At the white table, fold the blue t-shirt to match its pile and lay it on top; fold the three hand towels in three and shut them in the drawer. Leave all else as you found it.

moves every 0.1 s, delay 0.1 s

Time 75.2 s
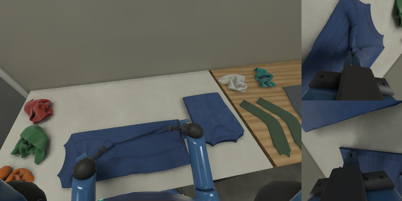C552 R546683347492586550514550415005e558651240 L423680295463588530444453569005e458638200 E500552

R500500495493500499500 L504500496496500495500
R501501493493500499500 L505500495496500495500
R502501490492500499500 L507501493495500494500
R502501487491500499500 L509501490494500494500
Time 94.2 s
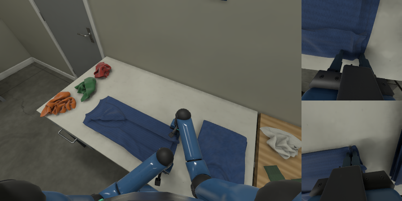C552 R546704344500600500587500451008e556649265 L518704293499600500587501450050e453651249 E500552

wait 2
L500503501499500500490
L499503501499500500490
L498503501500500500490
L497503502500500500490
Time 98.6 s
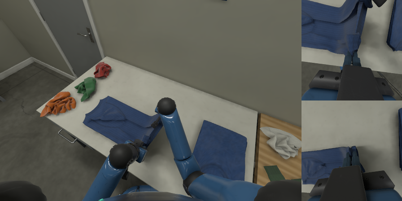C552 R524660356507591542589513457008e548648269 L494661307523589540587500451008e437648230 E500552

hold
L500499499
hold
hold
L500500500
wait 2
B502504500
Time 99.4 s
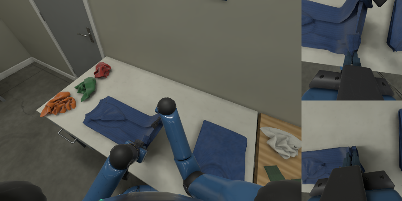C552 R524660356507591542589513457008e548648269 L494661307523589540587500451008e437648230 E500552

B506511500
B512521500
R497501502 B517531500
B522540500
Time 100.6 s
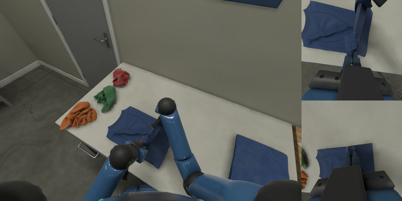C552 R524661356507591542589513457008e546648270 L494661307523589540587500451008e435648231 E500552

R502499499500500500500 B520537500
B516528500
R503499498 B510518500
B505508500
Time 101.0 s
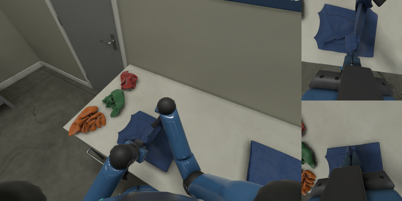C552 R524660356508591541589512456008e548648269 L494661307523589540587499451008e437648229 E500552

hold
hold
hold
hold
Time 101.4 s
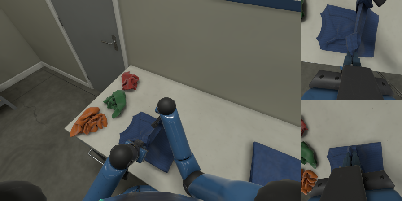C552 R524660356507591542589513456008e547648269 L493661307523589541587500451008e436648230 E500552

hold
hold
hold
hold
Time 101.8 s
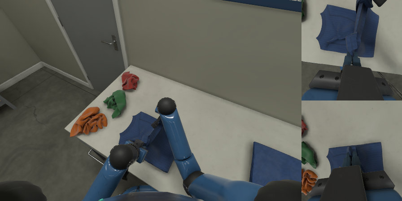C552 R524661356508591541589512456008e548648269 L494661307523589540587500451008e437648229 E500552

R498503501499500500500 L499503501499501500500
R494508504497501499500 L495507503497501499500
R489512507496502498500 L491512505495502498500
R486515509495502498500 L489516507494503498500
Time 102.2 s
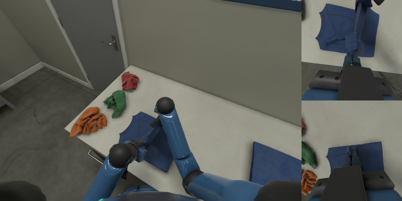C552 R522663358509592539589510455008e546647272 L492663308524590537587497450008e438648229 E500552

R485517509494502498500 L488517508493503498500
R486517508494502498500 L488516508493502498500
R487516508495502498500 L488516507493502499500
R486516509495502498500 L488516507494502500500
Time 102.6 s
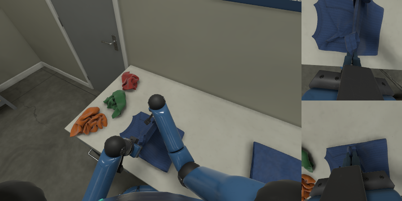C552 R516670361513594530587503451008e541644278 L487670311528592527584489447008e443649229 E500552

R486516509495501497500 L488517507494501500500
R486516508495501497500 L487517507494500500500
R485516508495501497500 L487516507494500501500
R485516508495501497500 L487516507494501501500
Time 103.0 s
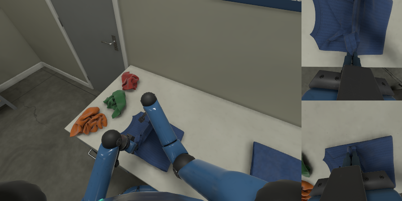C552 R510678365518596522586495449008e536639285 L482678315529594517584484447008e447650232 E500552

R485516508496501498500 L487516507494501501500
R485516508496501498500 L487516507493501501500
R485516508496501498500 L487516508493501501500
R485516509495501498500 L486516508494500500500
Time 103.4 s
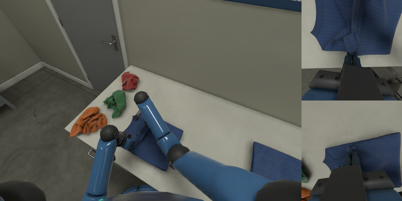C552 R503685369523596515585488448008e530633293 L476685318528596507583480448007e449651238 E500552

R485516509495501498500 L486516507493500500500
R486515508496501498500 L487516507493501500500
R487514507497501498500 L488515507494501499500
R489512506497500499500 L489513506494500499500
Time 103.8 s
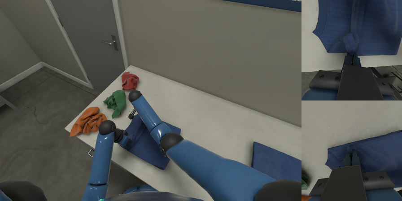C552 R497693372527596507583481448008e522623302 L470693321529596497582474449007e450651245 E500552

R492509505497500500500 L492509504495500499500
R494506503498500500500 L495506503497500500500
hold
hold
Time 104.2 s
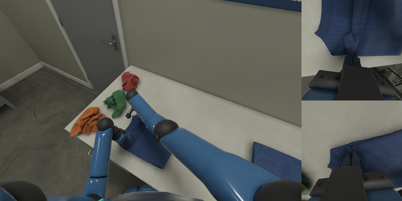C552 R494697374528596504583478449008e518614308 L467697323530595491582470451007e450651249 E500552

L500500499500500500500
hold
R500500500500500500515 L500500500500500500507
R499501501500500499506 L498500501
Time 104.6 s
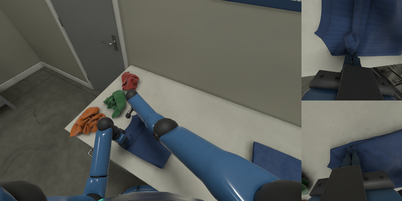C552 R493696374527596504583479449008e518614308 L467697323530595491582470451007e450651249 E500552

R498502501500500499518 L497501502500500500519
R497500501 L497501502
R498499501500500501507 L497500502500500500507
R497497501501500501500 L495497502
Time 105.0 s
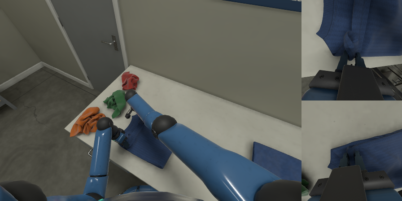C552 R493697375528596504583478449023e517611310 L466697324530595491582469451030e450651250 E500552

R497494502503500502511 L494494503500500500504
R496486502504499502500 L495487503503500502500
R498481501504499502500 L496482502506500504500
R499486500 L498487500505500503500
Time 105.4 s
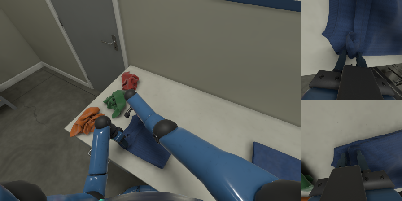C552 R491693375525596508584483448034e519619305 L463693325528596494582473450034e450651249 E500552

L499495499
R500500500500500500500
L500500501
hold
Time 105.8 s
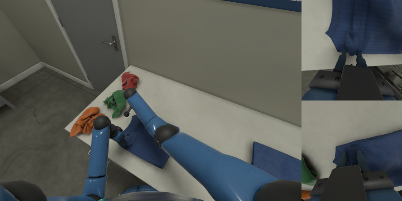C552 R491690376524597510584484448034e520619304 L463691325526596497583476449034e450651249 E500552

hold
R501499499
R504497498500500501500 L503498498500500501500
R509495496501500503500 L509496496501499503500
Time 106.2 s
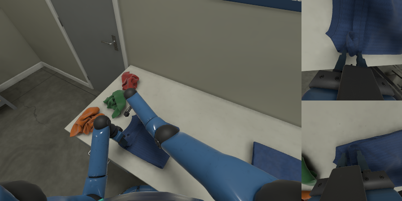C552 R491690375524597510584484448034e521621303 L463691325526596497583476450034e450651249 E500552

R517493493501499505504 L516493492503499506504
R525490489501498507500 L523489488505499508500
R530490486501499508507 L527490486505499508506
R531493485500499507500 L529494485504499507500
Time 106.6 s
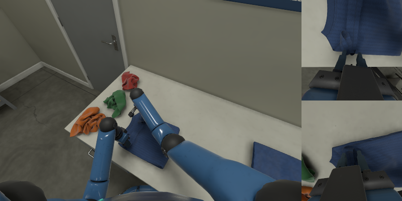C552 R500687372515598512586493449034e532633294 L471687321517599502585486450040e450651243 E500552

R531497485500499506500 L530497485503499505500
R531500486500499505500 L530499485502499504500
R532501486499500504500 L530501485501500504500
R532501485498500504500 L531501484501500504500
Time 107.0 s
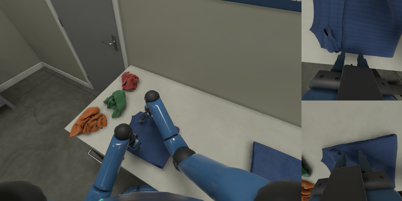C552 R513685366506599512587501451041e542641285 L484686315508599507587496451040e448651241 E500552

R532502484499499504500 L532500483501500504503
R532502484499500504503 L532501483500500504500
R532502484499500504500 L531502484500500504504
R531503485499500504500 L531501484500500504500
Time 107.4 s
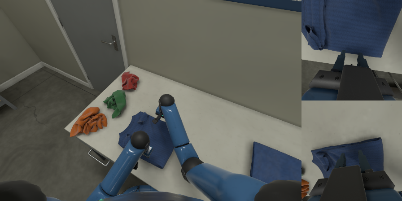C552 R527686359499599510587506451041e550646277 L498687307501600508587503451040e449651245 E500552

R530505485498500504500 L530503484500500504500
R530507485498500504500 L529506485499500505500
R527509486499500504500 L526509485499500505500
R523511488499500504500 L523511487499499504500
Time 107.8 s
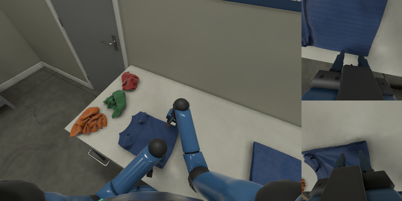C552 R541688352493599508586510451044e555648269 L511689301493599508587510451044e455651249 E500552

R519511490499500503500 L519511490499500503500
R513509493499500502500 L513509493499500503500
R507506496 L508505496
R503502499 L503502498
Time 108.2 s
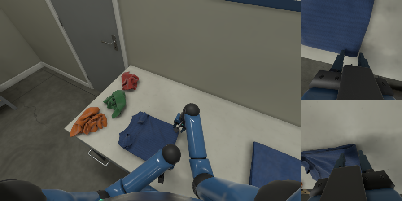C552 R548693348488599507586514451044e557649265 L518693297487599507586514452044e459650252 E500552

R501500500500500500500
hold
hold
R499502500 L500502500
